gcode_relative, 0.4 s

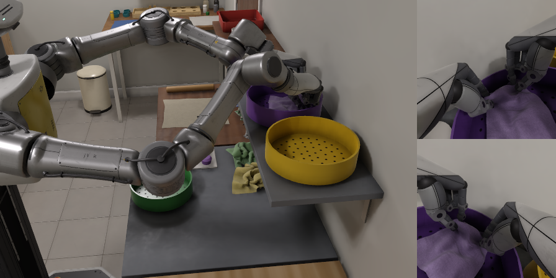R 871 -38 380, 22 30 -93, 96 11 26, 0, tips 17 43 134, 18 59 135, 7 49 68, -11 46 60. L 871 41 380, 22 -30 -93, -96 11 -27, 0, tips 17 -42 134, 18 -58 135, 7 -48 68, -11 -47 60. Base. Camera 524 -1027 919, 6 84 -54, 100 -9 -3

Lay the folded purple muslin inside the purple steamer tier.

T1 G91 G1 X0.7 Y0.3 Z5.4 A0.4 B-2.0 C-0.2 S0.0
T1 M100 (thumb) 0.0 -1.0 1.0
T1 M100 (middle) 0.0 0.0 -0.9
T2 G91 G1 X0.0 Y-0.6 Z5.6 A0.1 B-1.8 C0.0 S0.0
